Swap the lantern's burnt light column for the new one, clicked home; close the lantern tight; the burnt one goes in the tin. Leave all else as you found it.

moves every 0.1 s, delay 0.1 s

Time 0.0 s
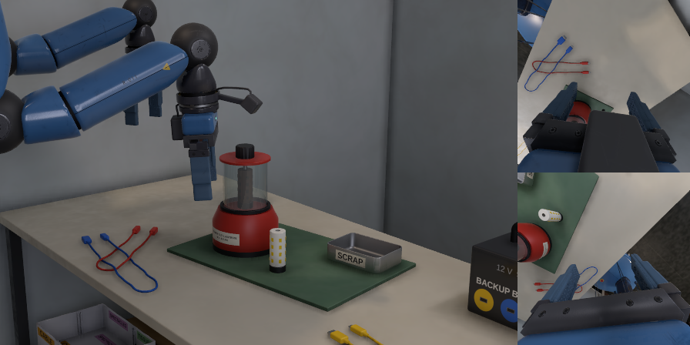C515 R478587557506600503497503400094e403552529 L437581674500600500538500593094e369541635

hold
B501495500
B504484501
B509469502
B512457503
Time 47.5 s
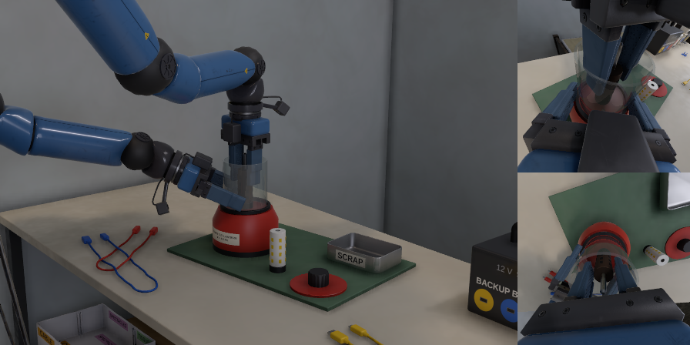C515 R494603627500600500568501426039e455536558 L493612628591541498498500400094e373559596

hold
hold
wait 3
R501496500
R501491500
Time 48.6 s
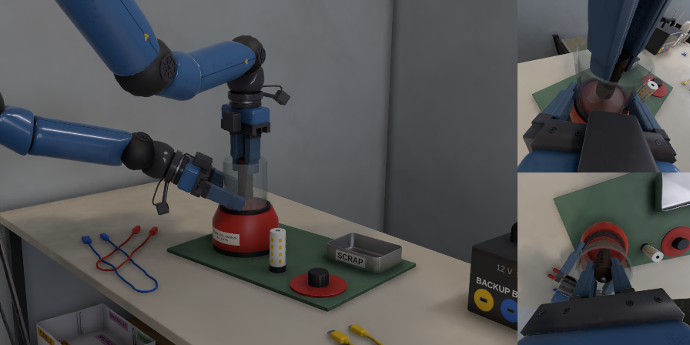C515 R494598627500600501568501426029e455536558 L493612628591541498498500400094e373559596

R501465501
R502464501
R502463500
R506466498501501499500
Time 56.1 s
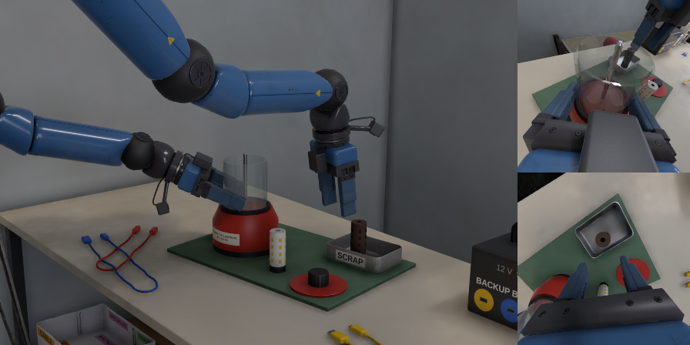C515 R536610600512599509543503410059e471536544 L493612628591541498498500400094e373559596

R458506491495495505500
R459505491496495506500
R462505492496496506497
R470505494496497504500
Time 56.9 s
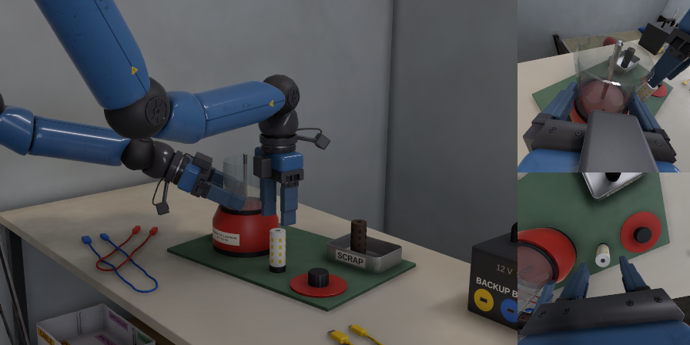C515 R509613594500600500552500414056e455549536 L493612628591541498498500400094e373559596

hold
R501508501500500500497
R500516501500500500494
R500519501
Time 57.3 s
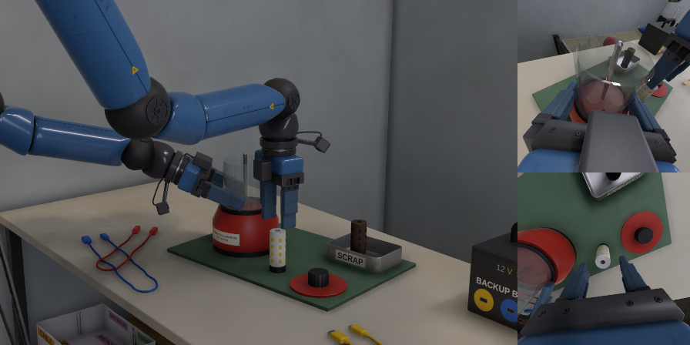C515 R509615594500600500552500414056e455548536 L493612628591541498498500400094e373559596

R501520502500500500495
R501519502
R501515501
R501509501
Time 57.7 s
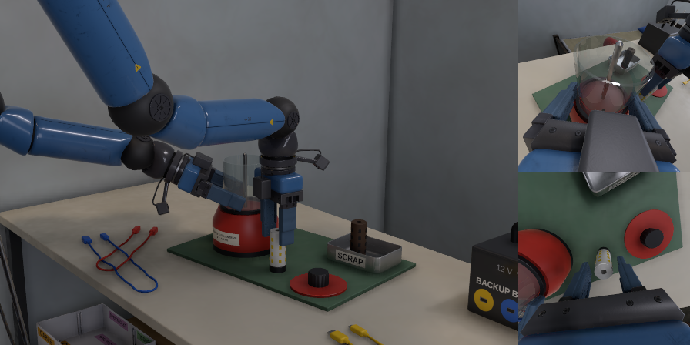C515 R509623594500600500552500415048e456548538 L493612628591541498498500400094e373559596

hold
hold
R501500500500500500460
R501500500500500500460
R501501500500500500460
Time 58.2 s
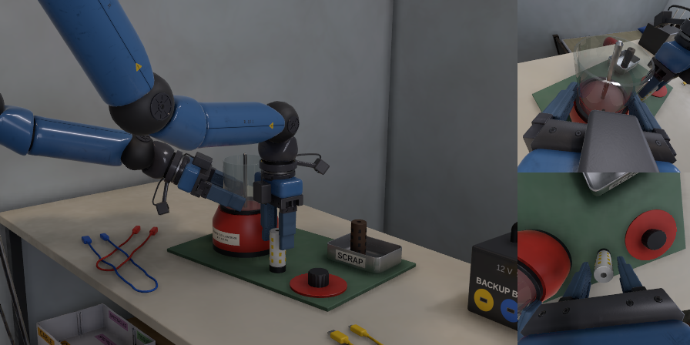C515 R509625594500600500552500415048e456547538 L493612628591541498498500400094e373559596

hold
R501501501500500500460
R501500501500500500468
hold
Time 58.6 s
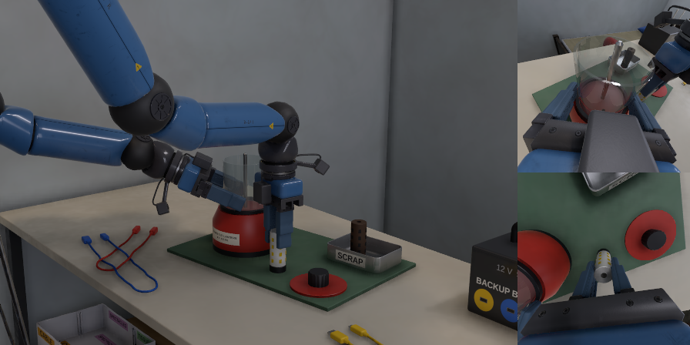C515 R509625594500600500552500415028e456547538 L493612628591541498498500400094e373559596

hold
hold
R500489501
R500475502
R498464506501499499500
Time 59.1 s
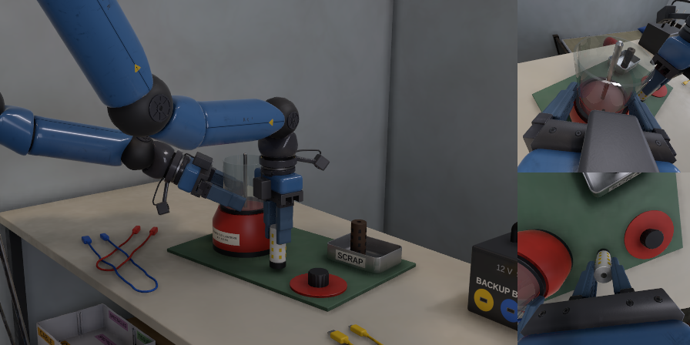C515 R509621595501600500552500415028e456548537 L493612628591541498498500400094e373559596

R497457510502498499500
R496454513503497498500
R495453515503497497500
R495454515503497497500
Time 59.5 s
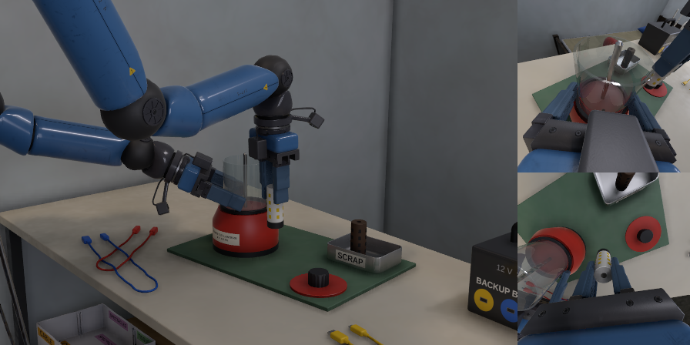C515 R508602599504600505555502416028e453549536 L493612628591541498498500400094e373559596

R495454515503497498500
R494455516503497498500
R493458519502497498500
R490467525500497500500
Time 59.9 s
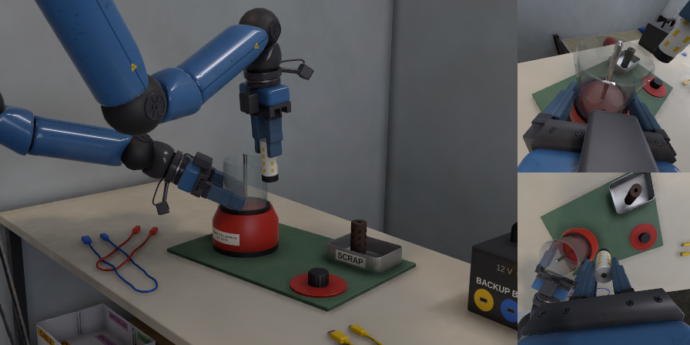C515 R505583605507599509558503419028e453548540 L493612628591541498498500400094e373559596

R485478532497497502500
R483490535495497504500
R483499535494497505500
R485502530495498504500
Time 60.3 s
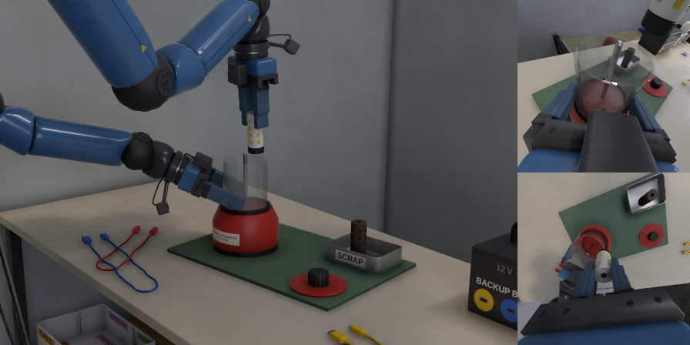C515 R499573617505600506562502421028e455541551 L493612628591541498498500400094e373559596

R489501522497499503500
R495501511498499502500
R499500503
hold
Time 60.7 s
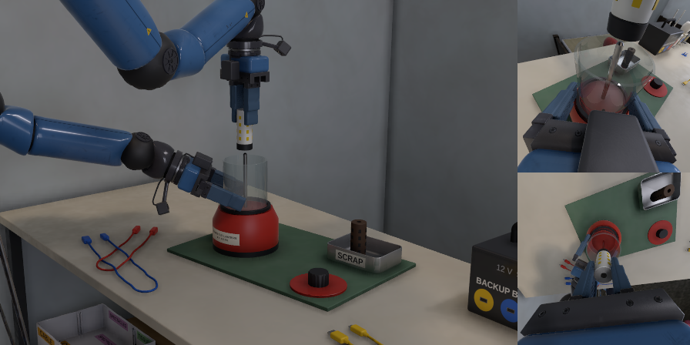C515 R494573627500600499564500423028e456534560 L493612628591541498498500400094e373559596

hold
R502505501
R502510502
R502511501
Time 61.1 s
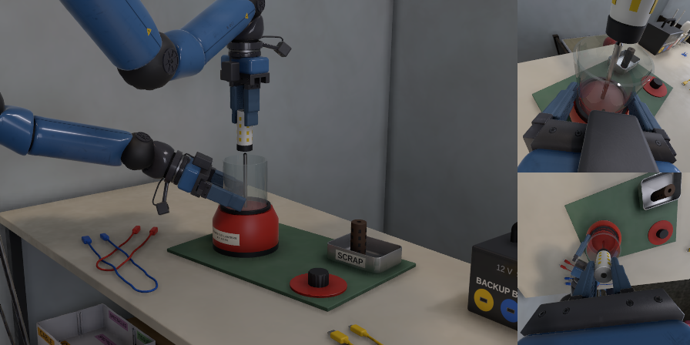C515 R494574627500600500564500423028e456534560 L493612628591541498498500400094e373559596

R501511501
R501517500
R501524500
R501528501501500500500
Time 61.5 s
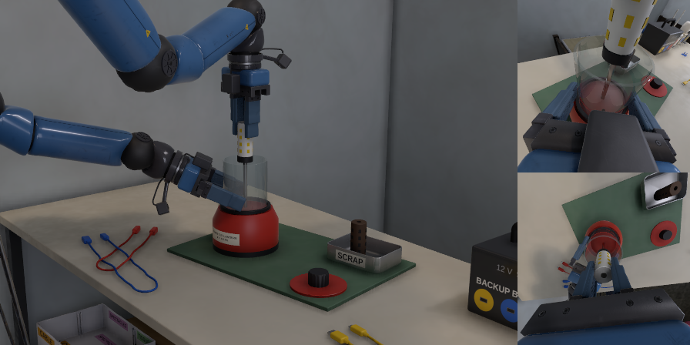C515 R494581627500600499564500423028e455534559 L493612628591541498498500400094e373559596

R501530501
R501530501
R501529501
R501527501
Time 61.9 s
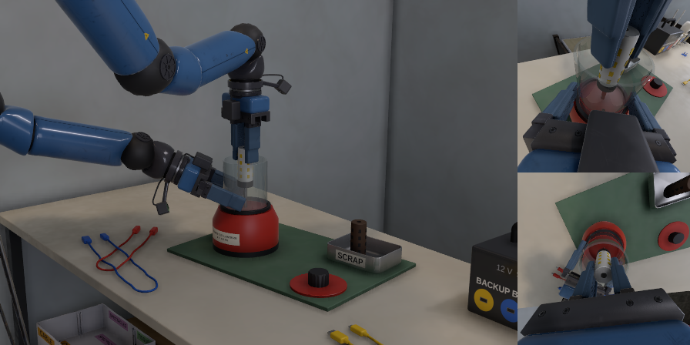C515 R494594627500600500564500423028e455536558 L493612628591541498498500400094e373559596

R501524501
R501518501
R501514501
R501512501
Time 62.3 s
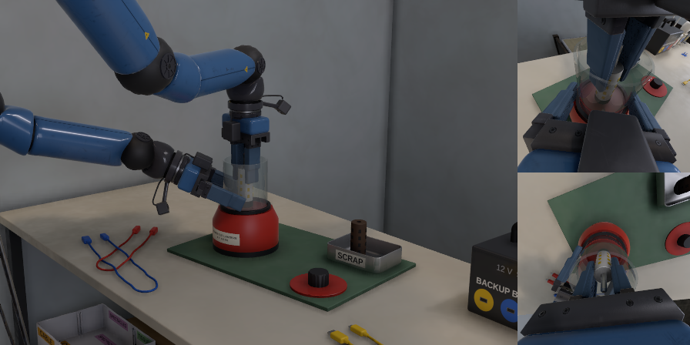C515 R494603627500600500564500423028e455535558 L493612628591541498498500400094e373559596

R501516501
R501521500
R501525500
R501525500
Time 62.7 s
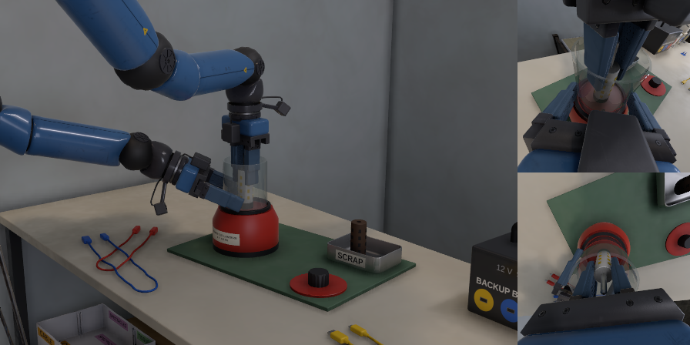C515 R494604627501600501564500423028e456534559 L492612627591541498498500400094e373558596

hold
hold
R501518500
R501511500
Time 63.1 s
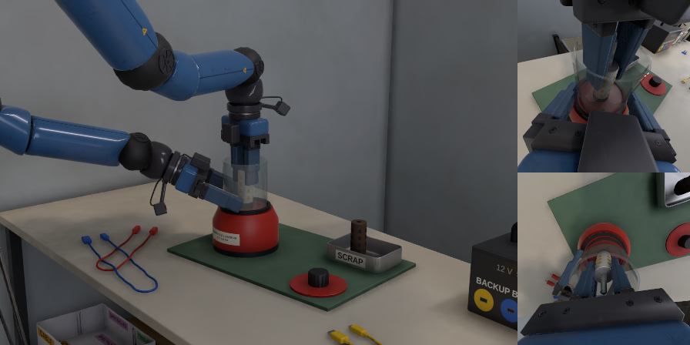C515 R494604627501600501564500423028e456534559 L492612627591542498497501400094e373558596

R501505500
R501499501
R500498501
R500498500
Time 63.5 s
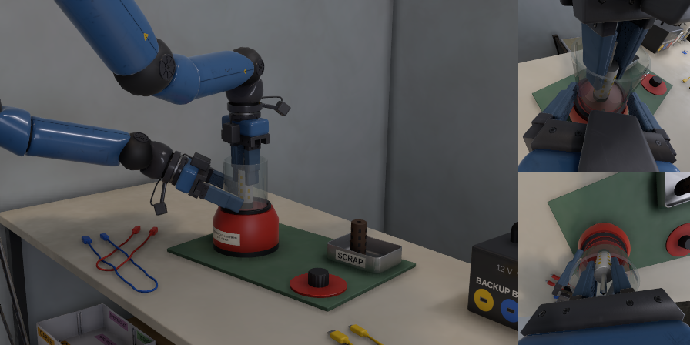C515 R494604628501600501564500423028e455536558 L492612627591542498497501400094e372559596

hold
hold
R500498500499500501511
hold
hold
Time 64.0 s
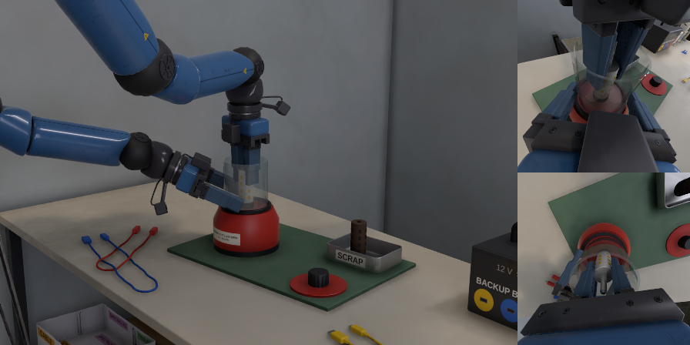C515 R494604628501600501564500423028e455536558 L492612627591542498497502400094e372559596

hold
R501501500499500501500
hold
R501495501
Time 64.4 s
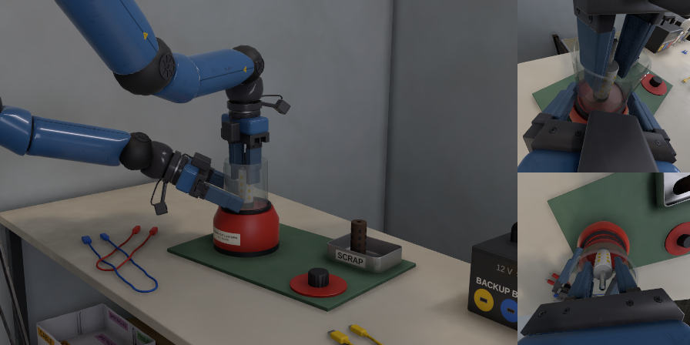C515 R494603627500600500564500423039e455536558 L492612627591542498497502400094e372559596

R501485501
R501476501
R501470502
R506471496501501499504
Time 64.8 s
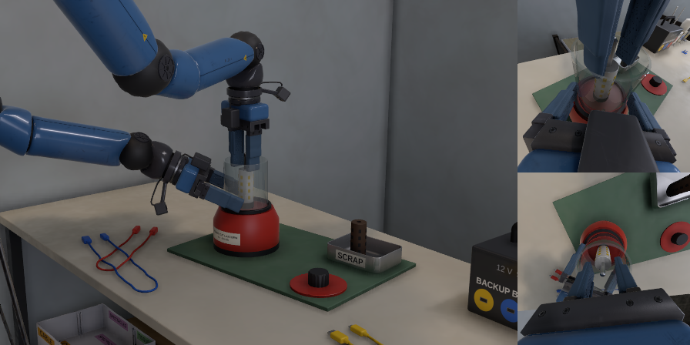C515 R494596627500600501564500423039e455536558 L492612627591542498497502400094e372559596

R514478485504502497500
R521488474506503496510
R527496467507505496500
R528508464505506498512
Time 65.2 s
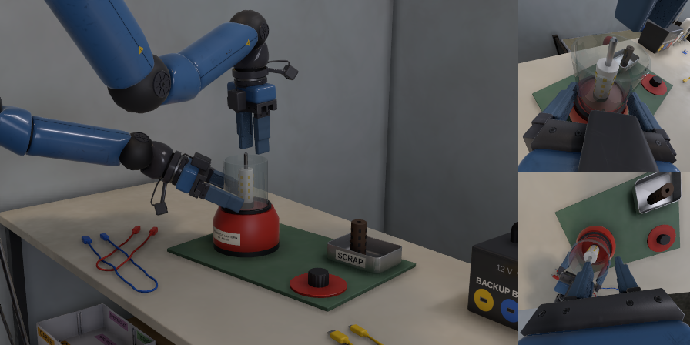C515 R500585619506600508561503421047e454541551 L492612627591542498497502400094e372559596

R526519465502506500500
R524527467499507501500
R522531469497507502500
R521533469497507503504
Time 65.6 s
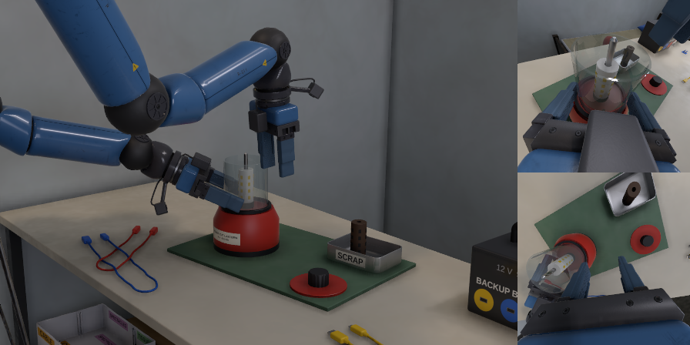C515 R510594603507599510552505415052e454548539 L492612627591542498497502400094e372559596

R521532469497507503500
R521533469497507502500
R521533470497507502500
R521532470497507502503 L501507502
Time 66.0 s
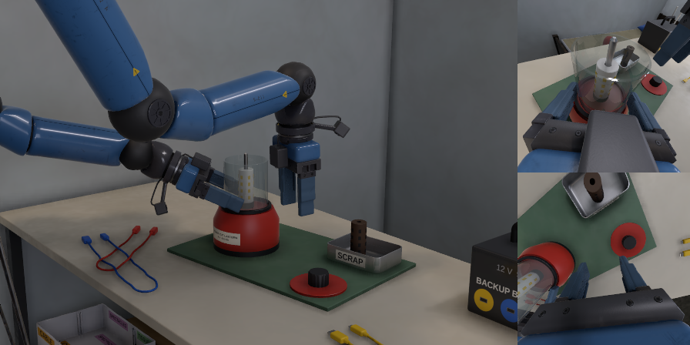C515 R518606590503600506544503410056e457549533 L492612627591542498497502400094e372559596

R521531470497507502500
R516529476497506502500
R510524486498503501500
R506516494499501500500
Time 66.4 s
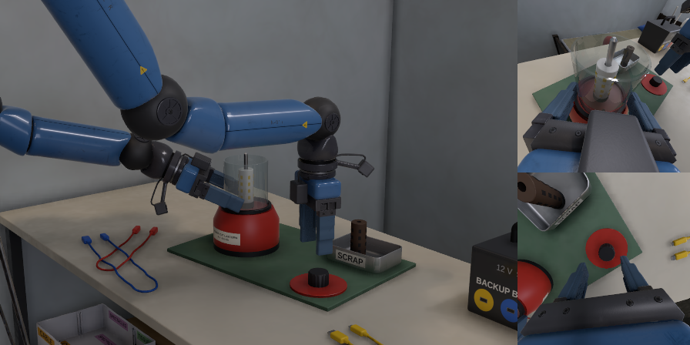C515 R526620577500600501534501406059e462548531 L492612627591542498497502400094e372559596

hold
R501502501
hold
hold
hold
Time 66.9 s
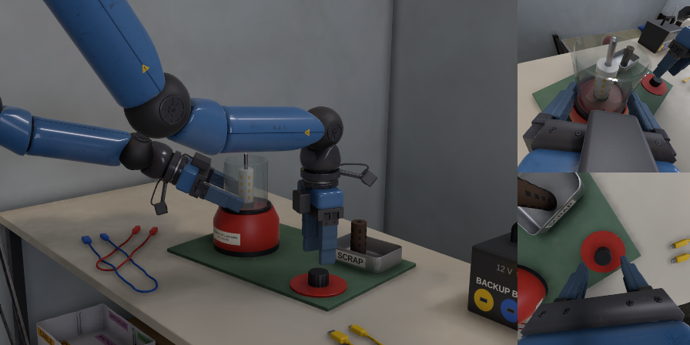C515 R527624575500600500533500406059e463547531 L492612627591542498497502400094e372559596

hold
R501501502
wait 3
R502509502
R502518502500500500497
R501521501
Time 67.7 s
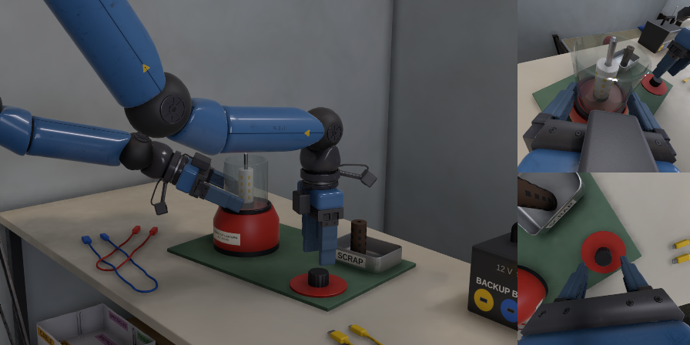C515 R527625575500600500533500406059e464546531 L492612627591542498497502400094e372559596

R501521501
R501520502
R502517502
R501510501
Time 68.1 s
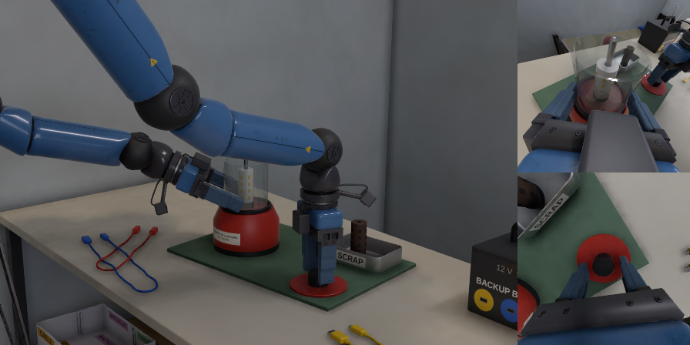C515 R527634575500600500533500406056e467544534 L492612627591542498497502400094e372559596

R501503501
hold
R501501501500500500460
R501501501499500500460
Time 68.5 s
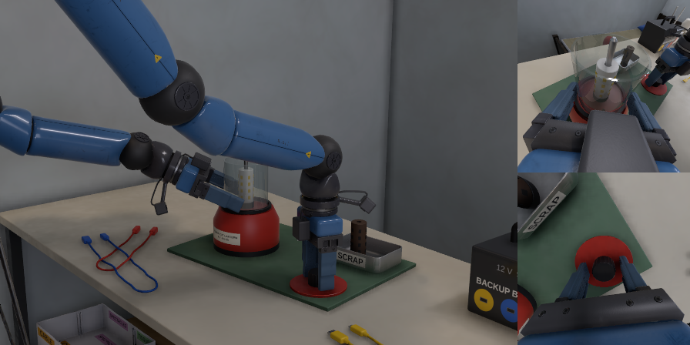C515 R527636575500600501533500406056e468543534 L492612627591542498497502400094e372559596

R501501501499500500460
R502501501500500500460
R501502501500500501463
hold
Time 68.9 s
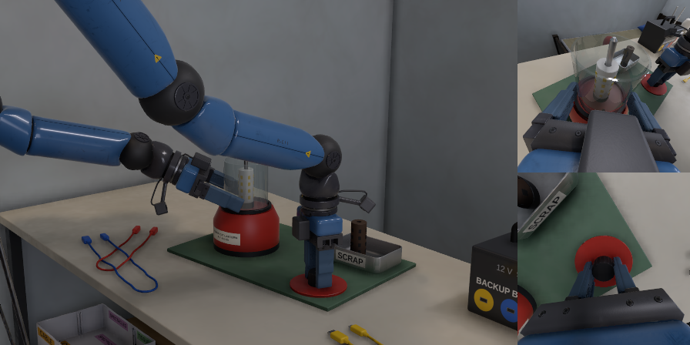C515 R527636575501600500534500406036e468543534 L492612627591542498497502400094e372559596

hold
R501502501
hold
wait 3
R500489502
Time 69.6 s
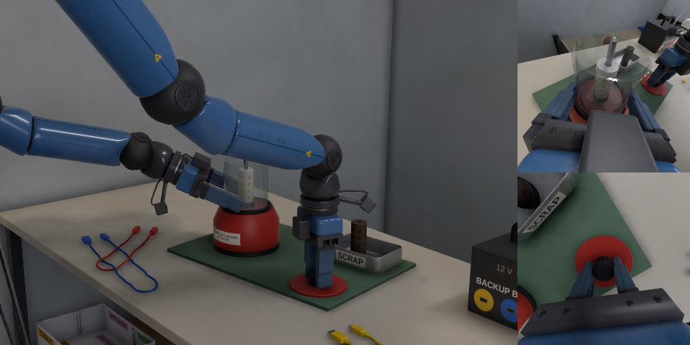C515 R527636575500600500533500406036e468543535 L492612627591542498497502400094e372559596

R499475505501499500500
R495465513501496499500
R489459521502493498500
R486457527502491498500
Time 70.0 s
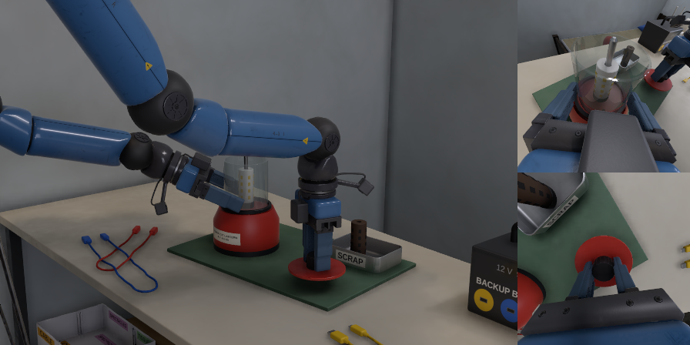C515 R526626578501600501536501407036e463546532 L492612627591542498497502400094e372559596

R484459528502490498500
R485460529503490497500
R485460529503490497500
R485459529502491497500
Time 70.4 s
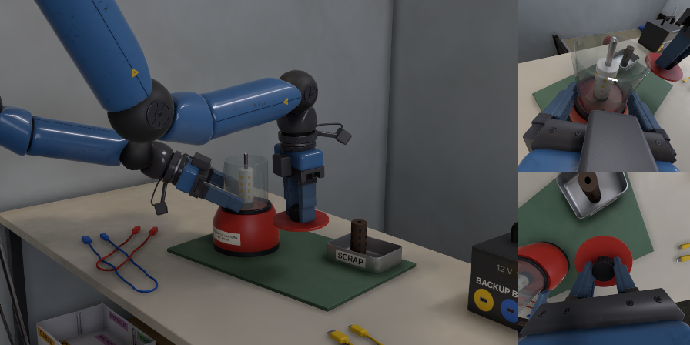C515 R519609588505600505547502412036e456549533 L492612627591542498497502400094e372559596

R485460529502491497500
R484465531501490498500
R482471533500491500500
R479482535498492502500
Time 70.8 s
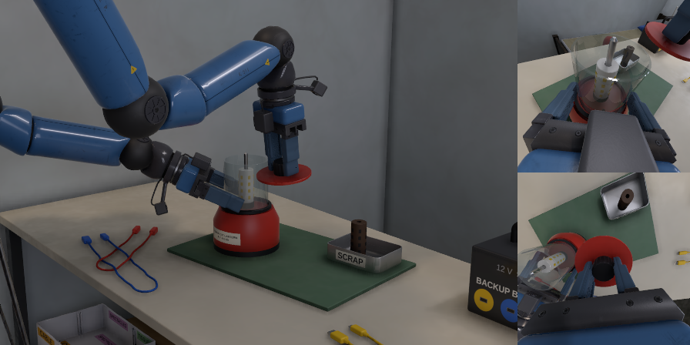C515 R511589602509599510562502421036e454548538 L492612627591542498497502400094e372559596

R477492537496492503500
R476499537495493504500
R477501535494494504500
R481502530495495504500
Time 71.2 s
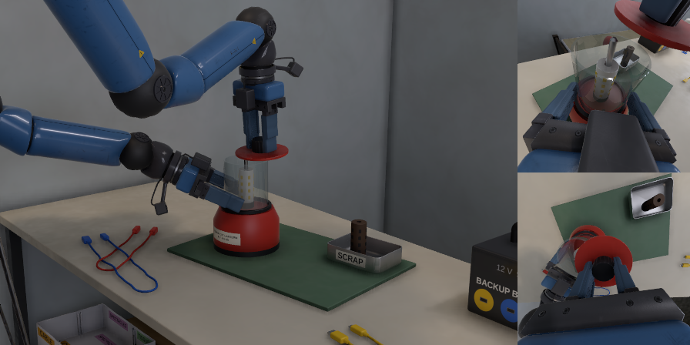C515 R500584617504600505570501429036e455542550 L492612627591542498497502400094e372559596

R487502523497497503500
R493501513499498502500
hold
R501501501500500500500
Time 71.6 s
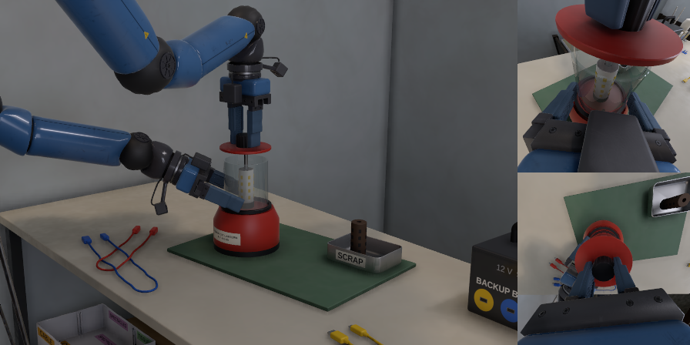C515 R494584627500600500574500433036e455535559 L492612627591542498497502400094e372559596

hold
R502502501
R503505502
R504508503
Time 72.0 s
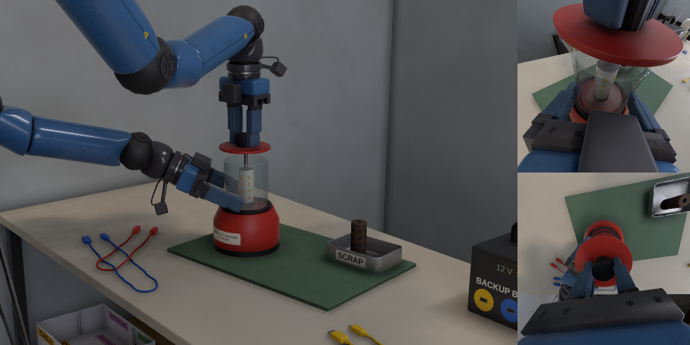C515 R494584627500600500574500433036e455535558 L492612627591542498497502400094e372559596

R503508503
R502508502
R501509501
R502508501
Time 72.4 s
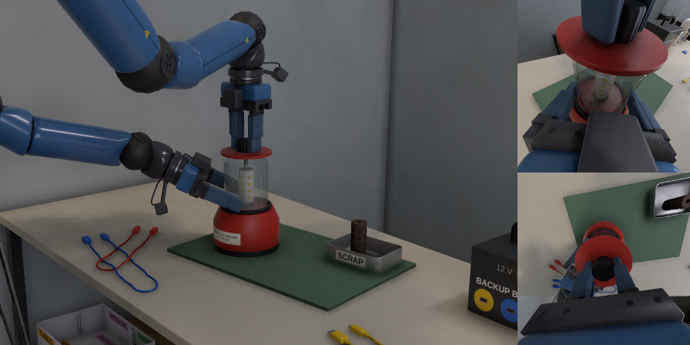C515 R494587628500600500574500433036e455535559 L492612627591542498497502400094e372559596

R502505501
hold
hold
R502504501500523500500
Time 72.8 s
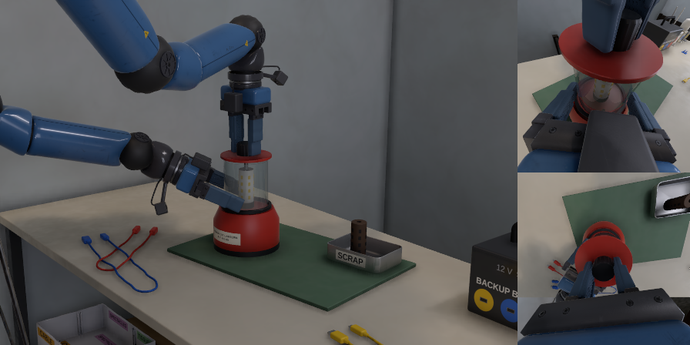C515 R494588628500600500574500433036e455535559 L492612627591542498497502400094e372559596

R502504501500546500500
R502504501500554500500
R502504501500555500500
R502504501500555500500
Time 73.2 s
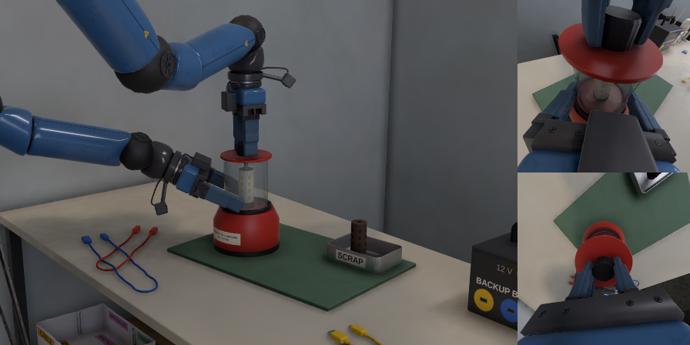C515 R494589628500600500538500408036e455535559 L492612627591542498497502400094e372559596

R502504501500555500500
R502504501500555500500
R502504501500555500500
R502504501500555500500
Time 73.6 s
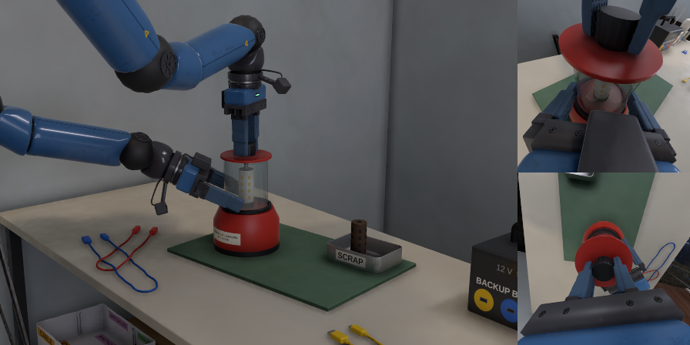C515 R494589628500600500448500415036e455535559 L492612627591542498497502400094e372559596

R502504501501555500500
R502504501501555500500
R502504501500555500500
R502504501500555500500
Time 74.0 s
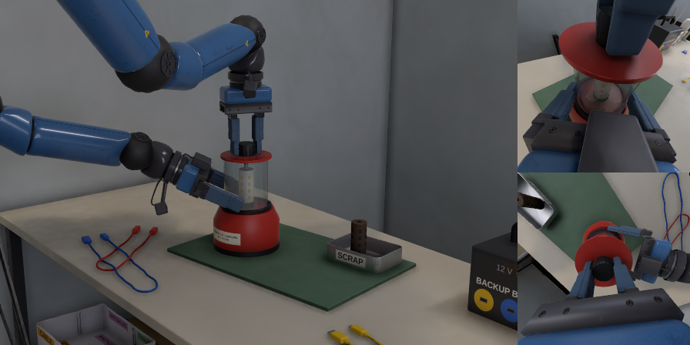C515 R494589628500600500402500482036e455535559 L492612627591542498497502400094e372559596

R502504501500555500500
R502504501500555500500
R502504501500555500500
R502504501500555500500
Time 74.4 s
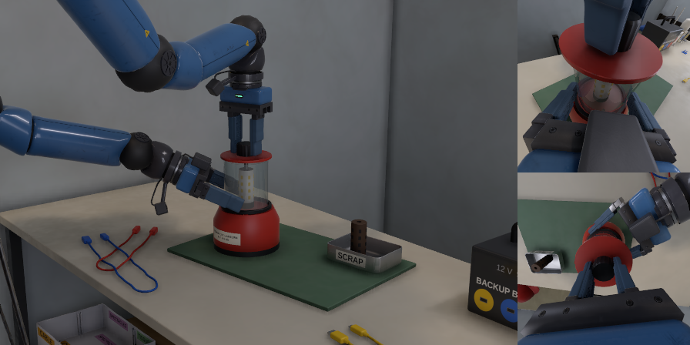C515 R494589628500600500420500560036e455534559 L492612627591542498497502400094e372559596

R502504501500555500500
R502504501500555500500
R502504501500554500500
R502504501500554500500
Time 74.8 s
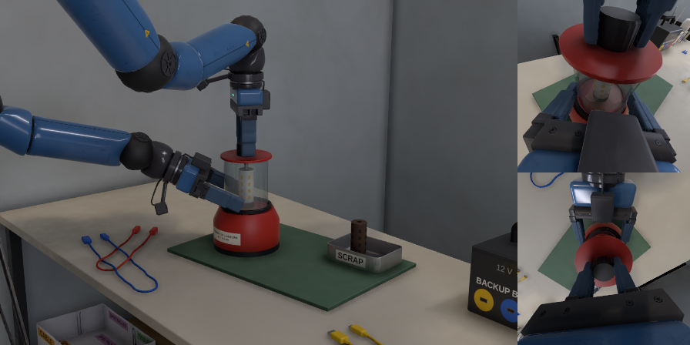C515 R494589628500600500482500598036e455535559 L492612627591542498497502400094e372559596

R502504501500555500500
R502504501500556500500
R502504501500555500500
R502504501500555500500
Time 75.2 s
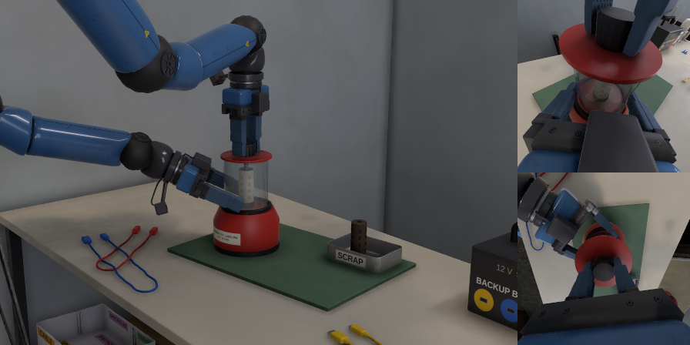C515 R494589628500600500569500573036e455535559 L492612627591542498497502400094e372559596

R502504501500555500500
R502504501500555500500
R502504501500551500500
R502504501500532500500
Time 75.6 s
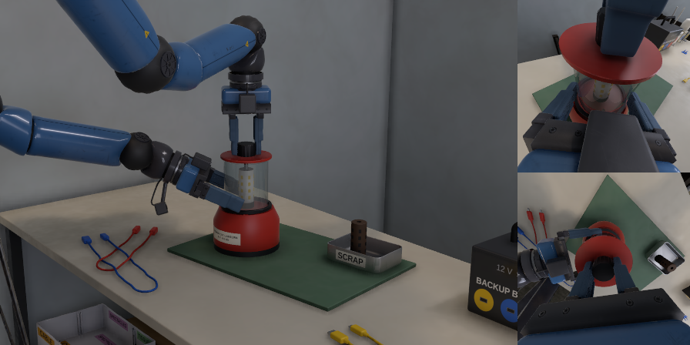C515 R494589628500600500600500509036e455535559 L492612627591542498497502400094e372559596

hold
R502504501500502500500
hold
R502504501500500500511
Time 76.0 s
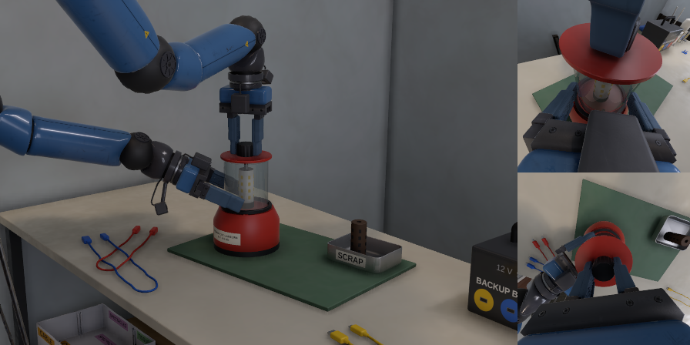C515 R494589628500600500596500471036e455535559 L492612627591542498497502400094e372559596

hold
hold
hold
hold
hold
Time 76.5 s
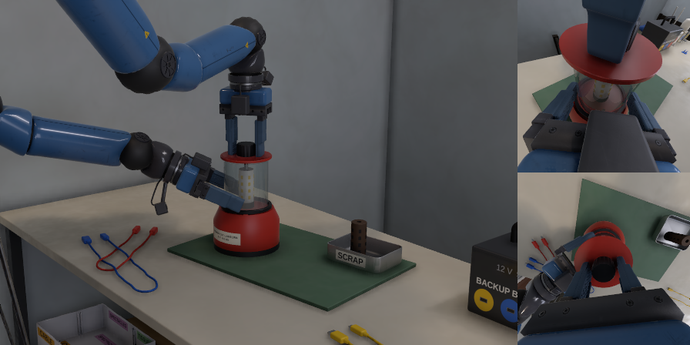C515 R494589628500600500596500470047e455535559 L492612627591542498497502400094e372559596

R501501502500496500500
R501501502500477500500
R501501501500457500500
R501500501499448500500
